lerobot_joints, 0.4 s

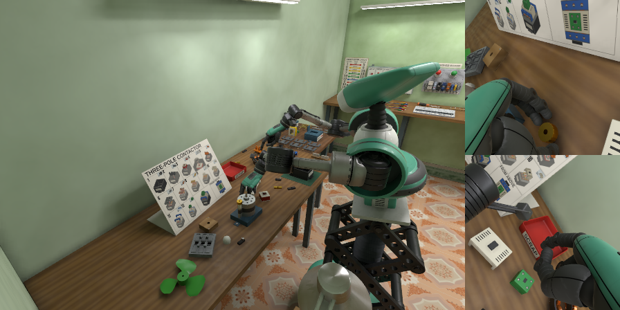R joints 56 52 -37 122 57 -86 31, 492 -168 999, 0 -1 -100, 94 34 0, 0, tips 33 78 94, 29 110 121, 5 40 64, -10 37 58, -22 37 55. L joints 98 9 -117 78 69 -89 131, 540 57 817, -3 2 -100, -54 -84 0, 31, tips 15 -24 125, 24 -70 126, 7 -69 125, -10 -40 63, -21 -39 58. Torso joints 242. Base. Camera 112 1028 1578, 42 -79 -44, -89 -45 -4
{"right_j1.pos": 55.8, "right_j2.pos": 52.2, "right_j3.pos": -36.8, "right_j4.pos": 121.9, "right_j5.pos": 56.9, "right_j6.pos": -86.2, "right_j7.pos": 30.6, "right_grip.pos": 0, "right_thumb_x.pos": 33.2, "right_thumb_y.pos": 78.2, "right_thumb_z.pos": 94.3, "right_index_x.pos": 29.2, "right_index_y.pos": 110.1, "right_index_z.pos": 121.4, "right_middle_x.pos": 5.4, "right_middle_y.pos": 40.0, "right_middle_z.pos": 64.1, "right_ring_x.pos": -9.8, "right_ring_y.pos": 37.4, "right_ring_z.pos": 58.3, "right_little_x.pos": -22.1, "right_little_y.pos": 37.2, "right_little_z.pos": 54.6, "left_j1.pos": 98.2, "left_j2.pos": 8.6, "left_j3.pos": -116.5, "left_j4.pos": 78.5, "left_j5.pos": 68.6, "left_j6.pos": -89.4, "left_j7.pos": 131.5, "left_grip.pos": 32, "left_thumb_x.pos": 14.5, "left_thumb_y.pos": -23.9, "left_thumb_z.pos": 124.6, "left_index_x.pos": 24.2, "left_index_y.pos": -69.8, "left_index_z.pos": 126.0, "left_middle_x.pos": 6.6, "left_middle_y.pos": -69.3, "left_middle_z.pos": 125.2, "left_ring_x.pos": -9.7, "left_ring_y.pos": -40.4, "left_ring_z.pos": 63.5, "left_little_x.pos": -21.3, "left_little_y.pos": -39.1, "left_little_z.pos": 58.0, "t1.pos": 242.0, "forward.pos": 0.0, "left.pos": 0.0, "turn_left.pos": 0.0}

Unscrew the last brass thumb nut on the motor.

{"right_j1.pos": 55.8, "right_j2.pos": 52.2, "right_j3.pos": -36.9, "right_j4.pos": 122.0, "right_j5.pos": 56.8, "right_j6.pos": -86.2, "right_j7.pos": 30.6, "right_grip.pos": 0, "right_thumb_x.pos": 33.1, "right_thumb_y.pos": 78.3, "right_thumb_z.pos": 94.1, "right_index_x.pos": 29.2, "right_index_y.pos": 110.3, "right_index_z.pos": 121.3, "right_middle_x.pos": 5.3, "right_middle_y.pos": 40.0, "right_middle_z.pos": 64.3, "right_ring_x.pos": -9.8, "right_ring_y.pos": 37.2, "right_ring_z.pos": 58.2, "right_little_x.pos": -22.0, "right_little_y.pos": 37.2, "right_little_z.pos": 54.5, "left_j1.pos": 105.2, "left_j2.pos": 12.3, "left_j3.pos": -114.7, "left_j4.pos": 85.4, "left_j5.pos": 71.4, "left_j6.pos": -91.6, "left_j7.pos": 128.0, "left_grip.pos": 32, "left_thumb_x.pos": 14.8, "left_thumb_y.pos": -23.2, "left_thumb_z.pos": 124.7, "left_index_x.pos": 23.4, "left_index_y.pos": -68.9, "left_index_z.pos": 126.0, "left_middle_x.pos": 6.6, "left_middle_y.pos": -68.7, "left_middle_z.pos": 125.1, "left_ring_x.pos": -9.8, "left_ring_y.pos": -39.8, "left_ring_z.pos": 66.3, "left_little_x.pos": -20.9, "left_little_y.pos": -39.0, "left_little_z.pos": 58.8, "t1.pos": 242.4, "forward.pos": 0.0, "left.pos": -0.1, "turn_left.pos": 0.0}
